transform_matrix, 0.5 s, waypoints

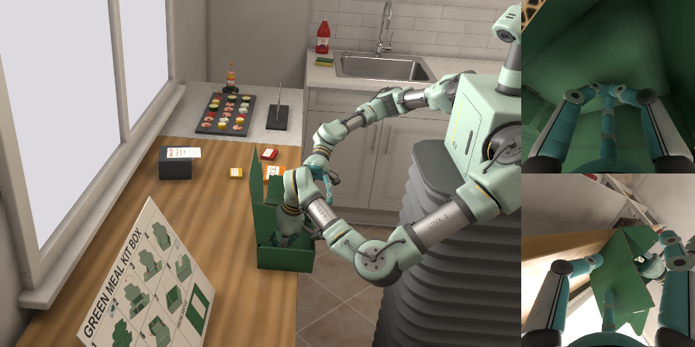R 462 -180 931, 26 81 -53, -9 57 82, 93, tips 0 -17 147, 71 41 147, -56 33 145. L 528 32 899, 14 -21 -97, 4 98 -21, 1, tips 0 8 146, 7 -2 147, -9 -5 147. Base. Camera 535 1204 1765, 4 -88 -48, -100 -8 5
right matrix: -0.961 -0.087 0.262 0.462 0.169 0.568 0.806 -0.180 -0.219 0.819 -0.531 0.931; gripper: 0.093; thumb: 0.000 -0.017 0.147; index: 0.071 0.041 0.147; middle: -0.056 0.033 0.145
left matrix: -0.989 0.038 0.144 0.528 0.007 0.977 -0.213 0.032 -0.148 -0.209 -0.966 0.899; gripper: 0.001; thumb: 0.000 0.008 0.146; index: 0.007 -0.002 0.147; middle: -0.009 -0.005 0.147
base: 0.000 0.000 0.000

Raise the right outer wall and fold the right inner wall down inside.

right matrix: -0.914 -0.033 0.404 0.464 0.258 0.722 0.642 -0.145 -0.313 0.692 -0.651 0.939; middle: -0.056 0.031 0.148
left matrix: -0.990 0.036 0.134 0.527 0.007 0.978 -0.210 0.033 -0.138 -0.207 -0.968 0.879; gripper: 0.016; thumb: 0.000 0.022 0.152; index: 0.015 0.004 0.149
